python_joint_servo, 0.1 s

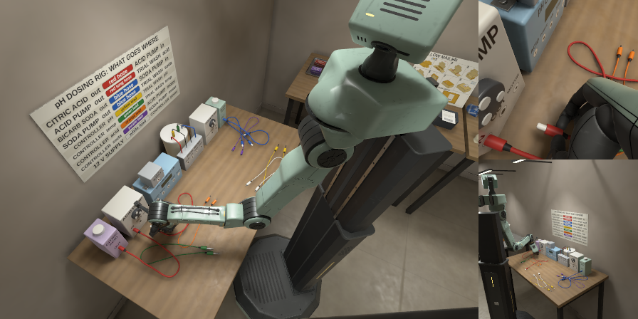R joints 10 14 85 -12 -94 130, 610 -129 905, 52 19 -84, -60 -62 -51, 2, tips 22 41 128, 24 68 130, 8 54 76, -14 52 67. Torso joints 806. Base. Camera 390 372 1976, -15 -60 -78, -98 21 3
arm.servo_j([0.169, 0.250, 1.485, -0.216, -1.641, 2.276])
arm.gripper.move(0.002)
arm.move_thumb(0.022, 0.041, 0.128)
arm.move_index(0.024, 0.068, 0.130)
arm.move_middle(0.008, 0.054, 0.076)
arm.move_ring(-0.014, 0.052, 0.067)
torso.move(0.806)
base.move(0.000, 0.000, 0.000)

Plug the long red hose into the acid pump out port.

arm.servo_j([0.169, 0.251, 1.485, -0.216, -1.644, 2.282])
arm.gripper.move(0.000)
arm.move_thumb(0.023, 0.049, 0.124)
arm.move_index(0.026, 0.060, 0.126)
